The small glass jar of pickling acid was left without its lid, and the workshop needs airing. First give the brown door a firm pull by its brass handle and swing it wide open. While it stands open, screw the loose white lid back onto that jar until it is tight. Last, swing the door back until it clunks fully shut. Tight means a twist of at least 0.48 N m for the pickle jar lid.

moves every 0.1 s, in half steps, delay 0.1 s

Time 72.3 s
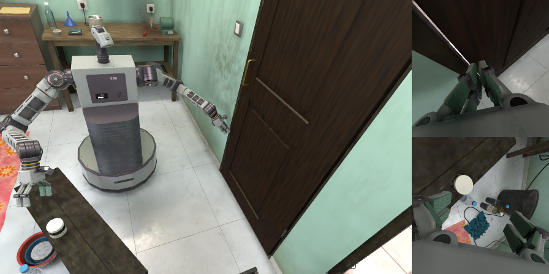C540 R337733396515582445489446417111e259716494 L566759588567574495493500400015e459715664

L417492489500500500540
L437494491500498500540
L456496496500500500540e469516499
R498498501 L478496497500500500528e478518492
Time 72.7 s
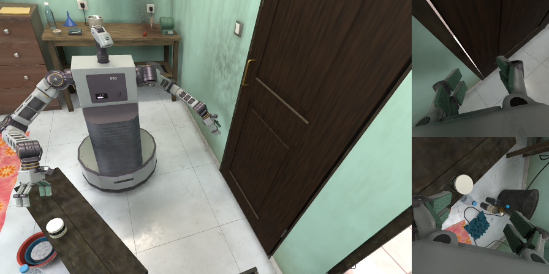C540 R337733396515582445489446417111e259716494 L551757586567574495493500400074e448718667

Le492510493
hold
hold
hold
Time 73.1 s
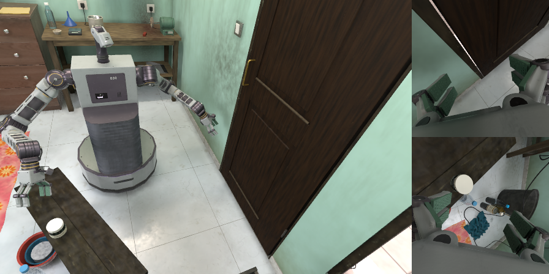C540 R337733396515582445489446417111e259716494 L547757586567574496494500400112e445720666

L497496500
hold
hold
hold
hold
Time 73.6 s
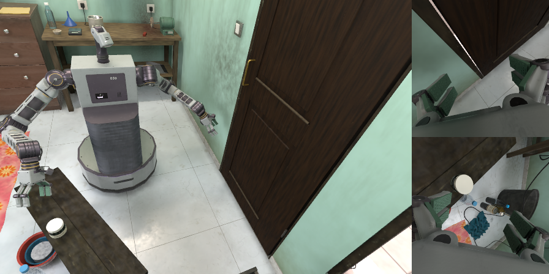C540 R337733396515582445489446417111e259716494 L547757586567574496494500400112e445720666

hold
hold
hold
hold
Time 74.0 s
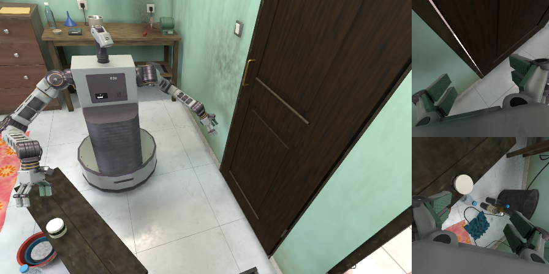C540 R337733396515582445489446417111e259716494 L547757586567574496494500400112e445720666

hold
